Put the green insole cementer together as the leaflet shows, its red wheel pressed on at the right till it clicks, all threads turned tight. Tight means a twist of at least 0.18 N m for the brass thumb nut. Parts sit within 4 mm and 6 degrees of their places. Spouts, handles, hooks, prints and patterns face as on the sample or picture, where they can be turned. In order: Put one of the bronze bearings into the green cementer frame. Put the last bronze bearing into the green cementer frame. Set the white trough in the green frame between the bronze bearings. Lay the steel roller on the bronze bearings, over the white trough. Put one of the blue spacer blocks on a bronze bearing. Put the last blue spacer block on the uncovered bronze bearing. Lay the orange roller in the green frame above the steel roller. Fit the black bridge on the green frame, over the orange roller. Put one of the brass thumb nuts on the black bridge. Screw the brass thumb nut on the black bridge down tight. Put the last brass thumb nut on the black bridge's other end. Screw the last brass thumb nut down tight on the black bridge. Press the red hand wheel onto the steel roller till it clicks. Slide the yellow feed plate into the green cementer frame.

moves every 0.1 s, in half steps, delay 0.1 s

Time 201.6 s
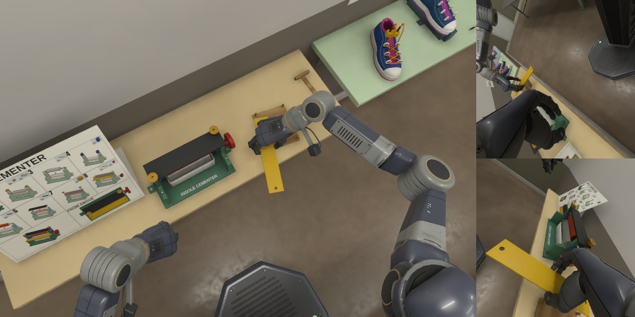C571 R525738339501600500401501487039t515519624i524573626m506573626r490543556l478542551e613685300 L454715269462588529408466480023t515472625i523434625m506434625r490460566l479461560e420682185

R468492475502528501500 L520508497512524527500e495488504
R468492475502528501500 L519510499512524525500
R468492475499526502500 L521510500512524525500
R466492474499526502500 L520510502512524525500
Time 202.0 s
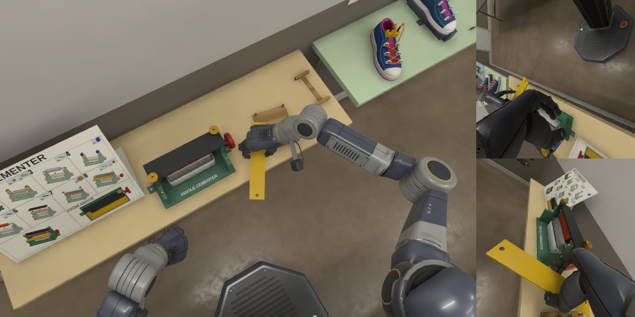C571 R518737334500600500400500508039t515519624i524573626m506573626r490543556l478542551e613686299 L457716270452575545414449493024t515473625i523434625m506434625r490460566l479461560e419680186

R468492475500528500500e490490510 L520512504512524525500
R468492475500528500500e486488513 L520512504511524526500
R468492475500526500500 L522512505511524526500
R467494473500526500500 L523514508513524526500
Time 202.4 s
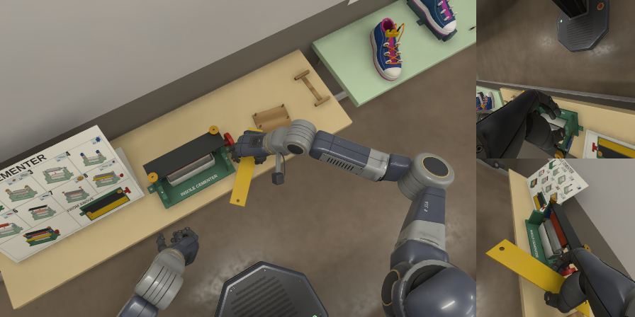C571 R510736329500600500404500528039t515519624i524573626m506573626r490543556l478542551e611684301 L462719272448560560426433503024t515473625i523434625m506434625r490460566l479461560e419679190

R469494474500528500500 L522514510513524526500
R466492474499528502500 L524514511512524525500
R466492474499528502500 L523516513512524525500
R468492475500528500500 L524518515511524526500
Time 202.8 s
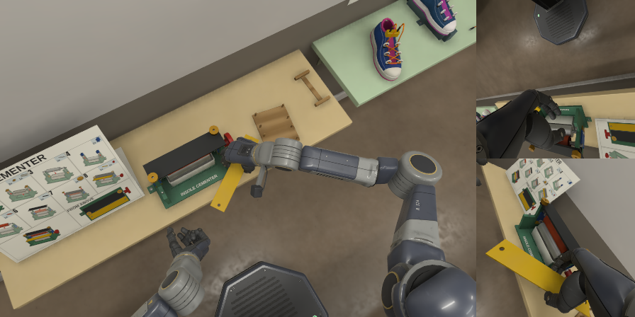C571 R503735323500600500412500548039t515519624i524573626m506573626r490543556l478542551e604686303 L467721276450544575442419508024t515473625i523434625m506434625r490460566l479461560e419679195

R468492475500528500500e458506509 L524518515511524526500
R468492475500526500500e456504510 L525518516513524526500
R468492475500526500500e450508507 L524518518513524526500
R468494475500528500500e447510505 L525518521511524526500
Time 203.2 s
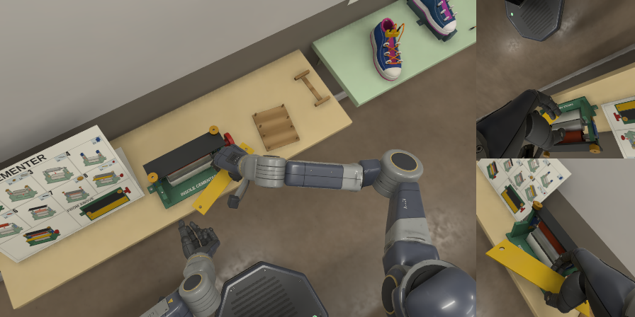C571 R495733318500600500424500565039t515519624i524573626m506573626r490543556l478542551e594688304 L472725280458527587461408509024t515473625i523434625m506434625r490460566l479461560e421680202

R468494475502528501500e445508504 L526518523511524526500
R468494475500526500500e443506503 L528520524512524525500
R470492476500524500500e444504501 L528520524512524525500
R477494480500520500500e453502499 L528520524512524525500
